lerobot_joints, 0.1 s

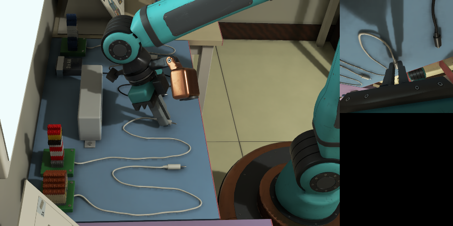R joints -10 -1 123 6 85 -169, 474 99 25, -46 3 -89, -6 -100 0, 10. Camera 361 930 827, 9 -73 -68, -98 -19 8
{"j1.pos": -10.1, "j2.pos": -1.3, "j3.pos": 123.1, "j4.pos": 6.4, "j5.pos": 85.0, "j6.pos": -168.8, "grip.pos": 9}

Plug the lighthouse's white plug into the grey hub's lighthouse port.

{"j1.pos": -6.8, "j2.pos": -2.9, "j3.pos": 122.5, "j4.pos": 12.0, "j5.pos": 85.5, "j6.pos": -157.5, "grip.pos": 0}
